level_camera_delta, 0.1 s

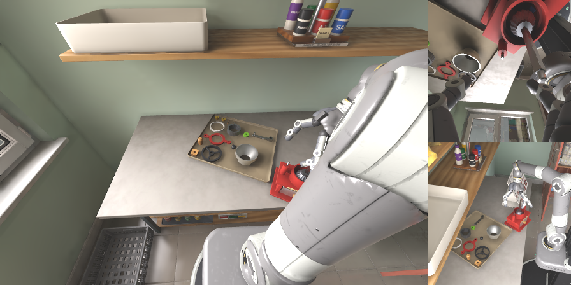R 307 430 368, -45 89 -5, 11 0 -99, 103, tips 0 -65 176, 30 124 157, 0 62 178, -30 125 157. Base. Camera 1503, 0 73 68, 100 0 0

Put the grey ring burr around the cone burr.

R460510534502498497495t500502500i500501499m500496500r500500500 B500500500
